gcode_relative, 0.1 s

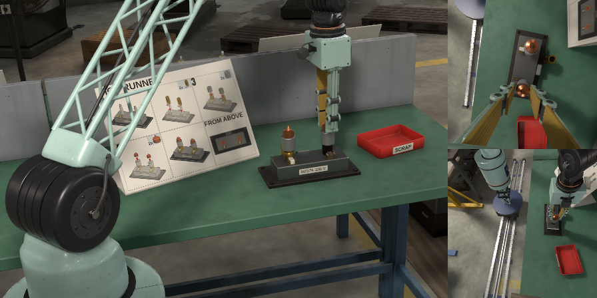R 584 -676 999, 0 -1 -100, 100 3 0, 38. Camera -969 -83 1691, 89 -17 -42, -22 -97 -7

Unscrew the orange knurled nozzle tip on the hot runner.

G91 G1 X0.0 Y0.0 Z0.0 A0.1 B-0.2 C-8.9 S38.1
